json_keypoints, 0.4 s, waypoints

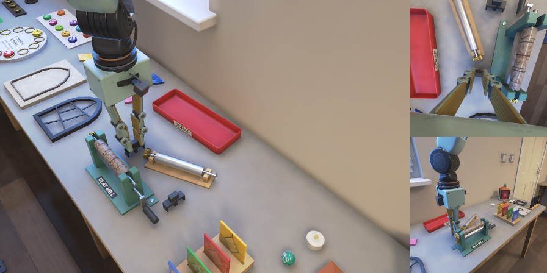R 653 501 49, 0 0 -100, -100 0 0, 22. Camera 390 -100 702, 45 53 -72, 76 -65 0
{"arm": {"points": [653.2, 500.9, 169.2, 674.1, 500.8, 49.1, 631.7, 500.6, 49.3]}}

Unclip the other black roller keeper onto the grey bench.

{"arm": {"points": [652.5, 501.7, 167.4, 683.2, 501.5, 47.3, 621.3, 501.1, 47.5]}}
